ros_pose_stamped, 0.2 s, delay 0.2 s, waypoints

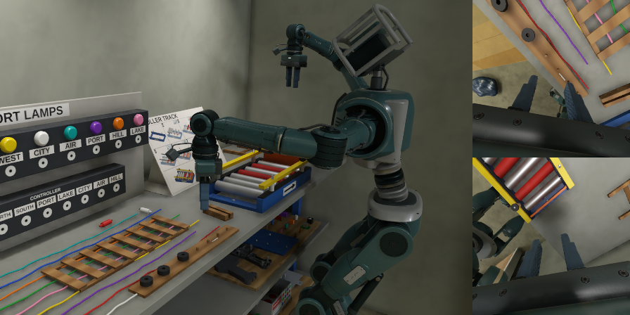R 370 -219 1207, 0 0 -100, 83 -56 0, 32. L 394 566 962, 0 -1 -100, 48 -88 1, 44. Base. Camera -39 1488 1365, 34 -90 -27, -93 -36 4
right_pose: {position: {x: 0.3705, y: -0.2194, z: 1.2068}, orientation: {x: 0.884, y: 0.468, z: -0.002, w: 0.002}}
right_gripper: {position: 0.0321}
left_pose: {position: {x: 0.3945, y: 0.5658, z: 0.9616}, orientation: {x: 0.969, y: 0.246, z: -0.001, w: 0.003}}
left_gripper: {position: 0.0441}
base: {forward: 0.0000, left: 0.0000, turn_left: 0.000}

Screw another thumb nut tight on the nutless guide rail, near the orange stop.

right_pose: {position: {x: 0.3707, y: -0.2187, z: 1.2065}, orientation: {x: 0.884, y: 0.468, z: 0.000, w: 0.000}}
left_pose: {position: {x: 0.4059, y: 0.6318, z: 0.9212}, orientation: {x: 0.908, y: 0.418, z: -0.002, w: 0.000}}
base: {forward: -0.0001, left: -0.0002, turn_left: 0.000}
